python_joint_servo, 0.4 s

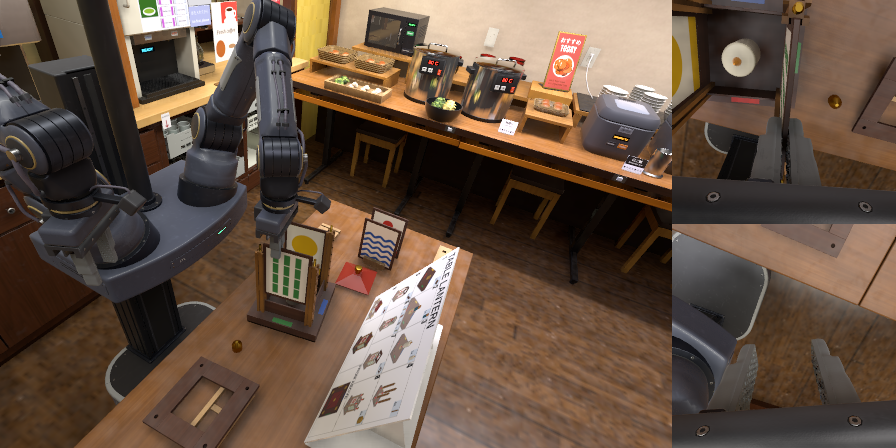R joints -1 -20 -3 129 -22 72 -21, 241 -282 312, 0 0 -100, 45 -89 -1, 42. L joints -32 39 6 95 -22 60 62, 412 -27 241, -1 0 -100, 21 -98 0, 4. Torso joints 585. Base. Camera 733 -510 772, -30 74 -61, 89 45 11
right.servo_j([-0.022, -0.347, -0.048, 2.251, -0.383, 1.254, -0.366])
right.gripper.move(0.042)
left.servo_j([-0.553, 0.687, 0.106, 1.662, -0.391, 1.050, 1.091])
left.gripper.move(0.004)
torso.move(0.585)
base.move(0.000, 0.000, 0.000)

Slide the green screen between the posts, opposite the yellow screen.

left.servo_j([-0.552, 0.726, 0.091, 1.696, -0.414, 0.978, 1.103])
left.gripper.move(0.006)
